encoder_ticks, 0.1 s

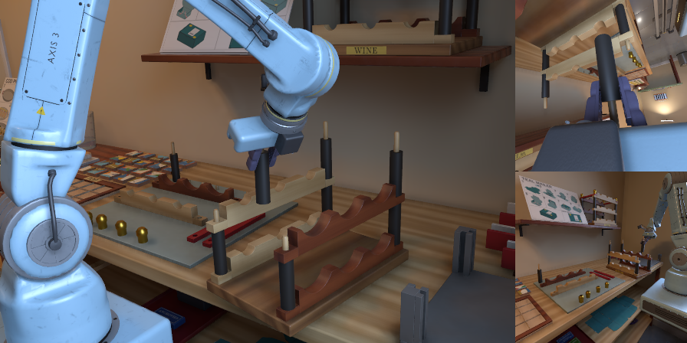R joints 15 13 -37 122 15 86 17, 364 -173 262, 23 53 -82, -91 42 1, 22. Torso joints 585. Camera -258 -655 492, 74 60 -30, 61 -79 -6
2213,2194,1628,3432,2223,3026,2237,22,585

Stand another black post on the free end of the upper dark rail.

2291,2231,1615,3409,2186,3072,2145,0,585
